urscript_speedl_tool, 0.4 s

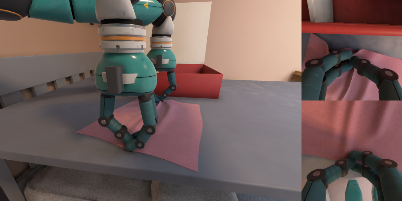R -37 152 192, -1 100 0, 99 1 -16, 0, tips 0 -2 141, 12 5 143, -12 5 143. L 28 151 396, 0 100 0, 99 0 -15, 0, tips 0 5 142, 12 -7 144, -12 -6 144. Base. Head 8 22. Camera 965, 0 37 93, 100 0 0

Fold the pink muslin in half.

speedl(in_tool([0.000, -0.002, -0.001, 0.00, 0.00, 0.00]), a=5) # right
rq_move(255) # right
set_thumb([0.000, -0.003, 0.010]) # right
set_index([0.000, 0.002, 0.006]) # right
set_middle([0.000, 0.002, 0.006]) # right
speedl(in_tool([0.002, 0.001, 0.002, 0.00, 0.00, 0.00]), a=5) # left
rq_move(255) # left
set_thumb([0.000, -0.003, -0.001]) # left
set_index([0.000, 0.003, -0.001]) # left
set_middle([0.000, 0.000, 0.000]) # left
set_base([0.000, 0.000, 0.000])
set_head([0.00, 0.00])
